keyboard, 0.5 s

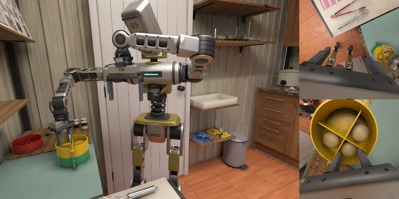R -450 402 793, 0 100 0, -37 0 -93, 49. L -95 139 622, 0 100 0, -97 0 24, 110. Base. Camera 503, -1 23 97, 100 3 0

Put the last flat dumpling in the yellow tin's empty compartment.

R> d40 r45 w49 z10
